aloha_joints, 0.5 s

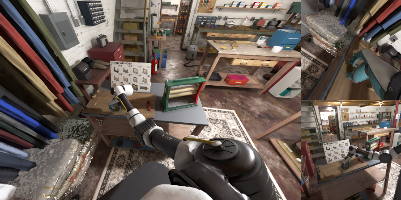R joints 45 -3 60 25 -78 -49, 634 -125 52, 0 0 -100, 64 77 0, 21, tips 14 28 124, 24 64 125, 6 65 125, -10 40 59, -21 40 54. Torso joints 346. Base. Head -35 43. Camera 79 -50 674, 57 -41 -71, -57 -82 2
[0.786, -0.046, 1.045, 0.444, -1.359, -0.857, 0.22, 0.014, 0.028, 0.124, 0.024, 0.064, 0.125, 0.006, 0.065, 0.125, -0.010, 0.040, 0.059, -0.021, 0.040, 0.054, 0.346, 0.000, 0.000, 0.000, -0.607, 0.758]

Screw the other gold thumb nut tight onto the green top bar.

[0.794, -0.048, 1.080, 0.440, -1.398, -0.837, 0.07, 0.017, 0.046, 0.119, 0.022, 0.055, 0.122, 0.006, 0.056, 0.122, -0.010, 0.041, 0.057, -0.021, 0.041, 0.051, 0.346, 0.000, 0.000, 0.000, -0.606, 0.759]
